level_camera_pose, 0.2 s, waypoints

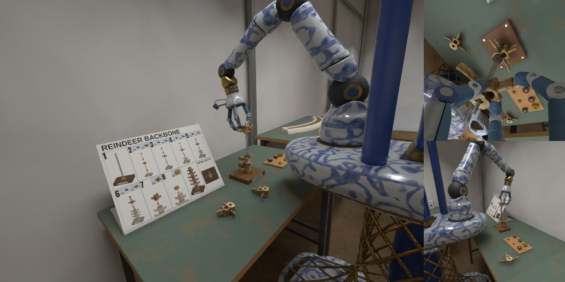R 120 165 847, 20 96 -18, 32 11 94, 36, tips 0 -19 147, 34 20 147, -16 11 148. Base. Camera 1168, -2 26 97, 100 8 0
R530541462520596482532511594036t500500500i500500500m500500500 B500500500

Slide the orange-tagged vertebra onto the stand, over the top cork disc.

R530552462520596482532511594021t500509496m510487493
